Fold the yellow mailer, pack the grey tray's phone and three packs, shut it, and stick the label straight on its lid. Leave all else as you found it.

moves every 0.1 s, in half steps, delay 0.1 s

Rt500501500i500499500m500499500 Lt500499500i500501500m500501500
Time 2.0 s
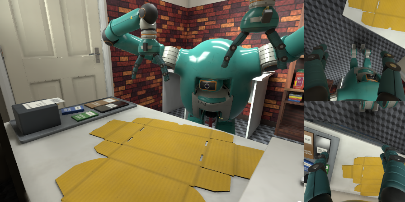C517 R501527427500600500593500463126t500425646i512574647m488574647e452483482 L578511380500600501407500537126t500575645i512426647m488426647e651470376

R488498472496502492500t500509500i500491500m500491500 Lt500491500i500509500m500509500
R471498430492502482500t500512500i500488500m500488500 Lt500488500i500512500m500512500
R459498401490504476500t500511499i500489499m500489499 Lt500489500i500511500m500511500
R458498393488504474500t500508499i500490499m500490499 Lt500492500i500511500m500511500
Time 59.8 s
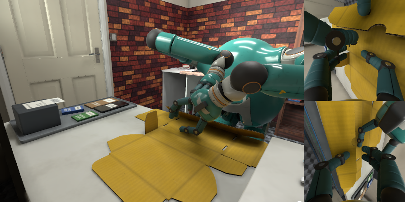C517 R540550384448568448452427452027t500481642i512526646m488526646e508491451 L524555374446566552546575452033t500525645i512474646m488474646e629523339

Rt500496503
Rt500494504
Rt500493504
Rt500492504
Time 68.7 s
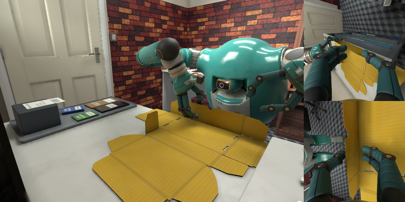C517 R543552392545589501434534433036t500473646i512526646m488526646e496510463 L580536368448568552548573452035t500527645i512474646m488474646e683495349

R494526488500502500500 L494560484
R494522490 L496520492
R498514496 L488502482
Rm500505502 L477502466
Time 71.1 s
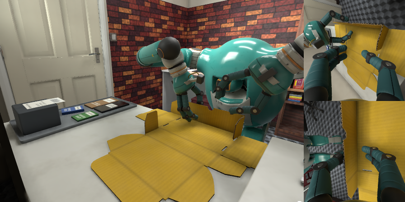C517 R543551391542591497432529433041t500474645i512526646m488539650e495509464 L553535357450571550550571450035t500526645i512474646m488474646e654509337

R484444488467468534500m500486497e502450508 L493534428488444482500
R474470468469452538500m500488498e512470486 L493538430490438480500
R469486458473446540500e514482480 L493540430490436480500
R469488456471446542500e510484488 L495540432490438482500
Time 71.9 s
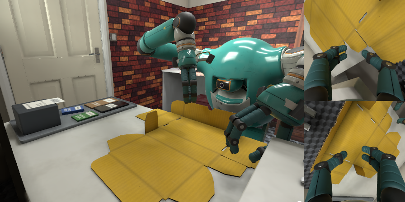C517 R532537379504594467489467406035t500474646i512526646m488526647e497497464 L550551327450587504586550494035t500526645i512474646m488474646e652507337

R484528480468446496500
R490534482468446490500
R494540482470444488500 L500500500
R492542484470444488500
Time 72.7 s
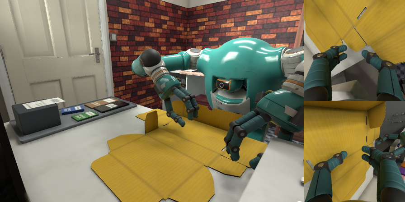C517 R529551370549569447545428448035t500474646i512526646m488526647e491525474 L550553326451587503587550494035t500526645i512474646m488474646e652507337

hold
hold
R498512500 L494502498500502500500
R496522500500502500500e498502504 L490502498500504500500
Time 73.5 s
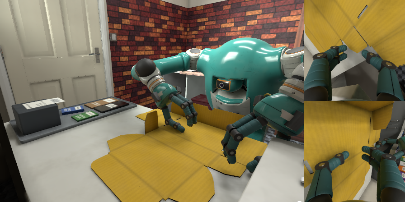C517 R528555369552566446546425452029t500480644i512526646m488526647e491529475 L548555326451587504587550493035t500526645i512474646m488474646e650509337

Rt500489503 L490504510
R502512498t500487503 L490500510
Rt500485504 L490502510t500499500
Rt500484504 L492502510
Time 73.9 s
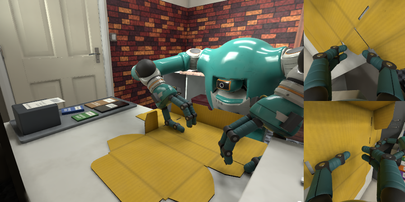C517 R528556369551567446546426452028t500481643i512526646m488526647e491529475 L547556327451587503587549493037t500529645i512474646m488474646e649509337

Rt500483504 Lt500496500
Rt500482504
Rt500482504 Lt500495500
Rt500481504 Lt500494500
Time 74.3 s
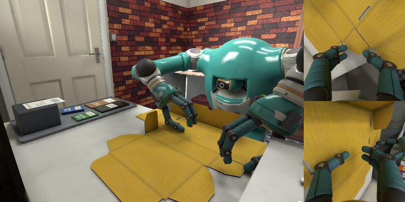C517 R528555369551567446546425452030t500479643i512526646m488526647e491528474 L547556327451587503587549492038t500529646i512474646m488474646e649509337

Rt500480504 L494502510
Rt500479504 L494494508504500502500t500494500
Rt500479504 L494484508t500493499
Rt500478504 L494476510504500508500
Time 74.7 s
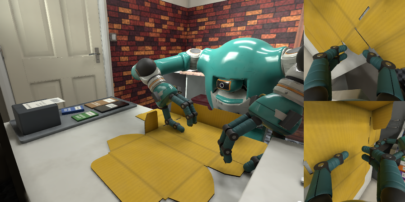C517 R528555369551567446546425452032t500477644i512526646m488526647e491528475 L547555327451587503587549492038t500529647i512474646m488474646e649509337

L492472512504500514500
Rt500478503 L490472514504500518500t500492498
R498524500502500500500t500478503 L488472518506500520500t500492498e524490500
Rt500477503 L484476522506500520500t500492498
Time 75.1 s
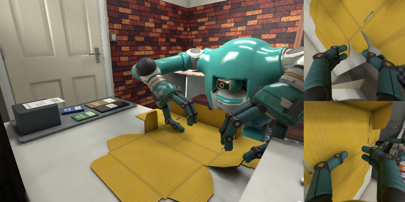C517 R528554369551567446546425452033t500476645i512526646m488526647e491528474 L547548328443582504582557492036t500528646i512474646m488474646e652508337

R500524500 L482482522504500520500t500493498
L486494514504500514500t500495499
L494500504t500498500
Lt500501501
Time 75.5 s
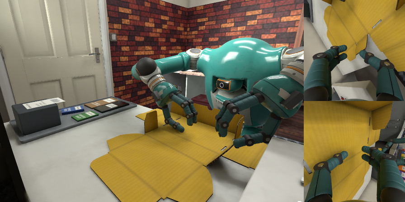C517 R528554369551567445546425452033t500475645i512526646m488526647e491528474 L545544332435576505575565493029t500521644i512474646m488474646e656506338

Lt500502501
L494504500t500504501
L488498508502500506500t500504501
L480490520502500512500t500505501
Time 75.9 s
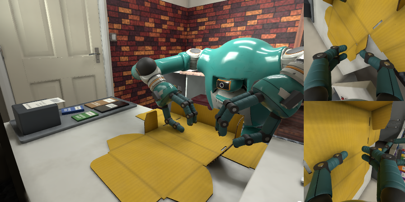C517 R528554369551567445546426452034t500475645i512526646m488526647e491528474 L544544332434575505575566494030t500522644i512474646m488474646e656506338

L474492526502500510500t500505502
L472496526t500506502
L470498528500500502500
Rt500478502 L472498528
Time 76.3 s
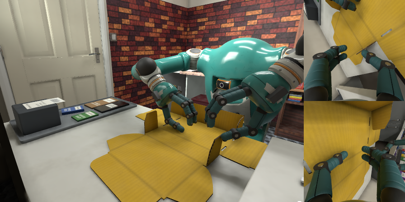C517 R528554369551567446546425452034t500475645i512526646m488526647e491528474 L539541338430571506571570494035t500527646i512474646m488474646e654507338

L472504528t500502500
L472506526t500501500
L482506516
Lt500498499
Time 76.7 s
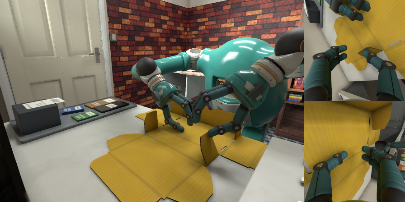C517 R528554369551567446546425452034t500475645i512526646m488526647e491528474 L533542344430571506571570494038t500529646i512474646m488474646e649508337

L498502500
Rt500479503
L496504500t500498500
L490520510502500504500
L482538520502500506500e492510500
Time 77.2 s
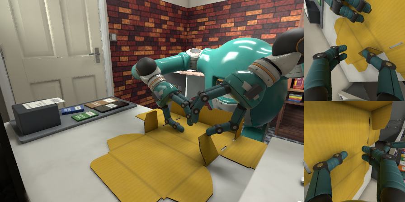C517 R528554369551567445546425452034t500474645i512526646m488526647e491528474 L533542344430571506571570494036t500528645i512474646m488474646e648508337

Rt500480503 L480552520500500506500
L486552516500504506500
L506532512500524502500
L522500510500546498500
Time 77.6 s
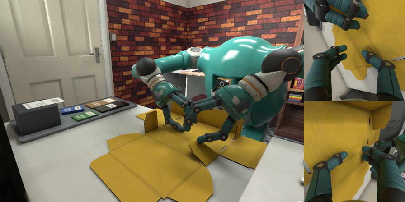C517 R528554369551567445546425452034t500475645i512526646m488526647e492527475 L530551348427568507568573493034t500526645i512474646m488474646e646512337

L530486508498558496500
Rt500480503 L530484512498564496500t500501500
L530482514500568496500
R498522502 L530482516500566496500
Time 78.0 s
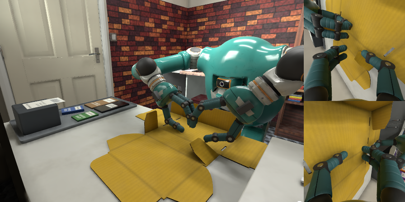C517 R528554369551567446546425452034t500475645i512526646m488526647e492527475 L536550351436570533561572467034t500526645i512474646m488474646e647515337

R488486510 L515490544502544500500
R474442520 L499500578506518506500
R464428519514500512500 L493508586506504506500e504504498
R462444513528500526500t500507499 L495512570
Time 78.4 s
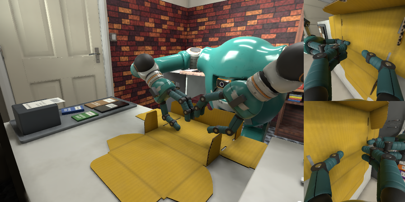C517 R525549371551567446546426451049t500460648i512526646m488526647e491524476 L539547362450568553547573450035t500527645i512474646m488474646e643518337

R458462509537500535500t500515498 L497516558
R454470507539500539500t500503498i500498500m500497499 L497518556
R452480507541500537500t500498498i500495500m500494499 L499516538
R450486505542500533500t500504499m500495500 L500506514
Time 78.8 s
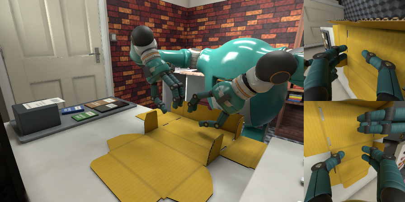C517 R516540374533588465561452436041t500467646i512525646m488525647e494509466 L539551376449567554546574451035t500527645i512474646m488474646e642518337

R460494501534498521500t500512500i500495500m500496500
R472502498524498508500t500512500
R476506498518498502500t500508500i500500501m500499500
R476506496516498500500t500504499i500495499m500495499
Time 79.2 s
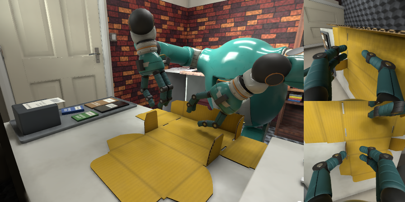C517 R507539375519598489567479429029t500474646i512520646m488520646e503500454 L539551378449567554546574451035t500527645i512474646m488474646e642519337

R476508494516498500500t500501500i500499500m500499500
R478508494516498500500t500504499i500497499m500498499
R482506498514498500500t500511497i500493498m500494498
R490502502510498500500t500501500i500500499m500500501
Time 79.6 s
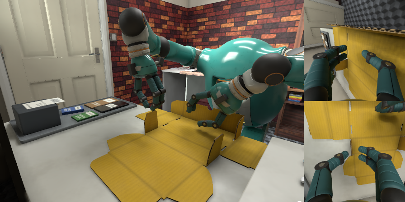C517 R502540374520598501568487428023t500478645i512518646m488518646e514499443 L539551378449567554546574451035t500527645i512474646m488474646e642519337

Rt500504499i500497499m500497499
Rt500496502i500505501m500504501
hold
hold
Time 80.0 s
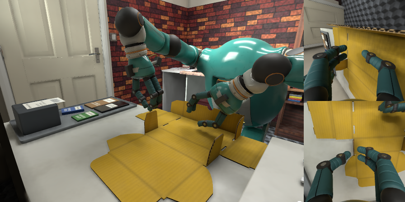C517 R501540375520598505569490428015t500483644i512515645m488515645e523498437 L539551378449567554546574451035t500527645i512474646m488474646e642519337

Ri500502501
R500510500 L498508500
R502526502498500500500 L494520500
R504538502 L492528500500502500500
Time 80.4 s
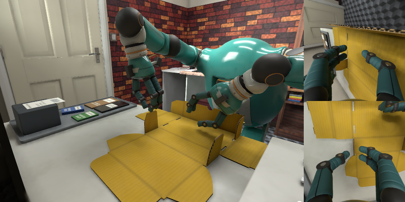C517 R501541375519598505569491428022t500480645i512519647m488518646e522498437 L538552378449567554546574451035t500527645i512474646m488474646e642519337

R504540504498502498500 L494528502
R506532502t500505500i500495500m500496500 L500524502
Lt500505502
Rt500505500i500495500m500496500 Lt500509503
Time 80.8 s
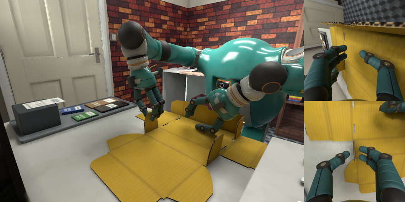C517 R502549375520598504568489427020t500481646i512518647m488518646e513503443 L538556377449567554545574451028t500520643i512474646m488474646e641521337

Rt500505500i500495500m500496500 Lt500511503
Rt500505500i500495500m500496500 Lt500513504
Rt500505500i500495500m500496500 Lt500514504
Rt500505500i500495500m500496500 Lt500515504
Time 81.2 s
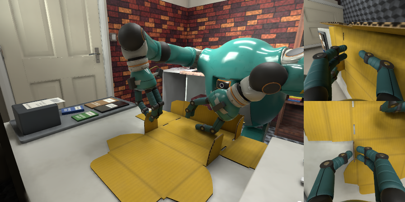C517 R502549375520598504568489427008t500487646i512512647m488513646e513504443 L538556377449567554545574451028t500519643i512474646m488474646e641521337

Rt500505500i500495500m500496500 Lt500516504
Rt500505500i500495500m500496500 Lt500517504
Rt500500499i500499499m500496500 Lt500518504
Rt500506497i500495497m500497498 Lt500519504
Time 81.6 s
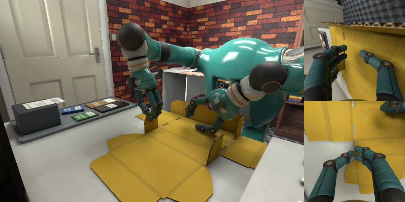C517 R502549375520598504568489427000t500492646i512508648m488509647e513504443 L537556377449567554545574451029t500521644i512474646m488474646e641521337

Rt500515492i500488494m500490495 Lt500520504
Rt500524487i500482491m500485492 Lt500521504
Rt500525485i500480490m500483491 Lt500522503
Rt500524486 Lt500522503
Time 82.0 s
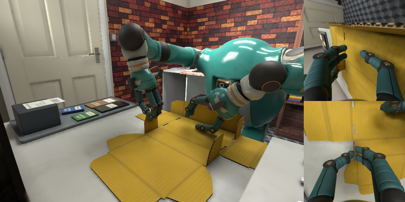C517 R502549375520598504568489427000t500493645i512508647m488508646e513504443 L537555377449567554545574451031t500522645i512474646m488474646e641521337

Rt500523486m500482491 Lt500523503
R500500500496500504500e482490516
R504498504490500512500e455490547 Lt500523503
R508496510484500518500 Lt500523503
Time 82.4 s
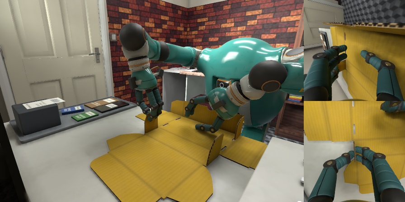C517 R502549375518598502568489428000t500493645i512508646m488508646e511503445 L537555378449567554545574451032t500524645i512474646m488474646e641521337

R510496512482500520500 Lt500524503
R514496512478500524500
R518498514472500530500 L502522500
R520500518469500534500
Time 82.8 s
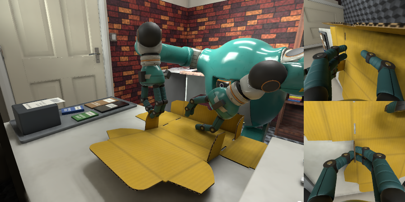C517 R504548378501599486570490429000t500494645i512507646m488508646e500502458 L537555378449567554545574451033t500524645i512474646m488474646e641521337

R524502520469498534500 Lt500524503
R528508524480496524500
R534514529492494514500
R536526531502492508500
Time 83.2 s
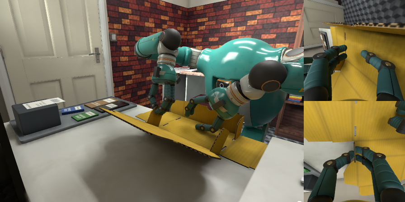C517 R509547382480593468573492432000t500494645i512508647m488507646e493500470 L537555378449567554545574451033t500524645i512474646m488474646e641521337

R534536531508492506500
R532546528510496506500
R526552522510498506500t500522487i500478489m500483492 L502520500t500524503
R518544514510498502500 L502492494e500490500
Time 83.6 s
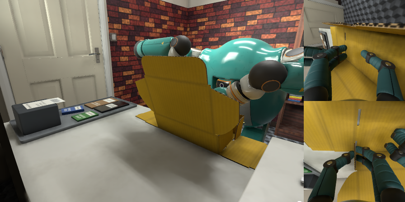C517 R516553388476592469576498435000t500494644i512509647m488507645e492501471 L537555378449567554545574451033t500524645i512474646m488474646e641521337

L506456488t500524503e506472498
Re502498496 L516428474498500496500e512458498
R500510500504504498500i500477487 L531418464494500492500t500498500
R506512490502530498500 L549426447486500488500t500484498
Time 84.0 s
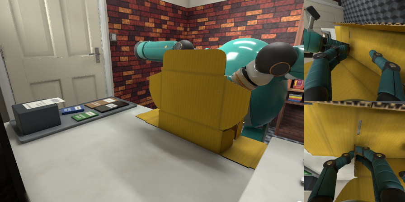C517 R517556389475592471575500434000t500494644i512509648m488507645e493501470 L541542373451570553548572449054t500546648i512474646m488474646e643513337

R516512478502562498500 L569448429482500484500t500482498
R520510468502580496500 L577476415484500484500t500487498
R517510464500584496500 L575502407486500486500e552476507
R510510476500558498500 L573516405488500488500e550484507
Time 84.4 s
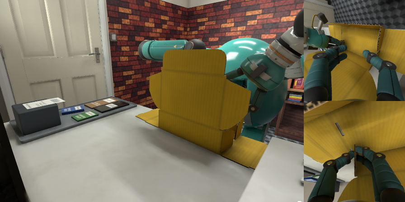C517 R520556385466593483540498408000t500494644i512509647m488507645e499501460 L555535358458579545554561442037t500528646i512474646m488474646e650507337

R504510490502524498500 L573518407488500488500e542488507
L573520407488500488500e536492507
L571522409488500488500e534490509
L557544429490500490500
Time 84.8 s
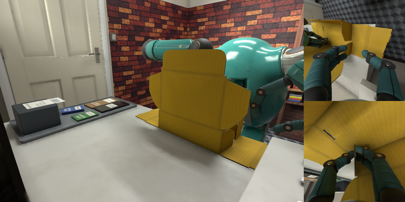C517 R521556383464593489522498403000t500494644i512509647m488507645e504501453 L571539338465586537559551437035t500527646i512474646m488474646e660504339

L533564458
L512554482
Rt500521488i500476487m500484493 L502524494498500498500
hold
